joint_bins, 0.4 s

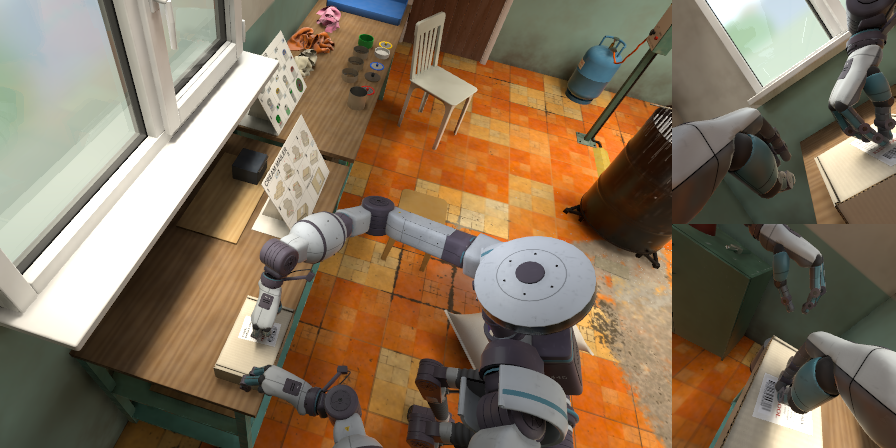R joints 109 24 -65 93 88 -73 -24, 745 100 109, 1 -1 -100, 5 100 -1, 0, tips 20 52 152, 30 64 154, 6 63 154. L joints 148 76 -120 139 11 -61 92, 698 283 175, 58 0 -82, -82 -1 -58, 18, tips 22 -39 154, 30 -77 155, 6 -77 154. Torso joints 268. Base. Camera 539 637 1328, 8 -64 -77, -95 -28 13

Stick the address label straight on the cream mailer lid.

125 128 127 128 125 130 127 1 128 126 129 128 130 129 128 129 129 128 129 128 128 128 129 128 40 128 128 128 128 128 128 128 128 128 128 128 128 128
